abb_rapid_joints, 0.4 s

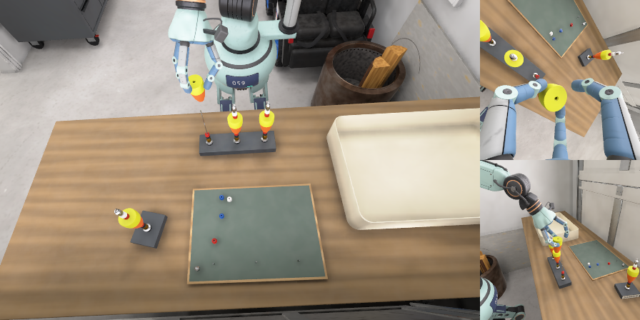R joints 19 -14 115 7 39 54, 421 -128 281, 49 -13 -86, 18 -95 25, 46, tips 0 -32 146, 25 15 145, -27 16 147. Torso joints 206. Base. Camera 842 -24 689, -46 -1 -89, 5 100 -4
MoveAbsJ [18.6,-13.8,115.0,7.0,38.6,53.8], vmax, fine, tool0;
g_MoveTo 45.7;
Set_thumb [0.0,-31.8,146.2];
Set_index [25.0,14.6,145.3];
Set_middle [-27.2,16.4,146.7];
Set_torso [205.9];
Set_base [0.0,0.0,0.0];

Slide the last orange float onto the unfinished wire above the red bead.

MoveAbsJ [17.7,-14.2,120.2,7.5,27.0,53.6], vmax, fine, tool0;
g_MoveTo 42.3;
Set_thumb [0.0,-29.8,145.6];
Set_index [25.2,14.6,145.2];
Set_middle [-25.1,13.5,146.1];
Set_base [-0.2,0.0,0.0];
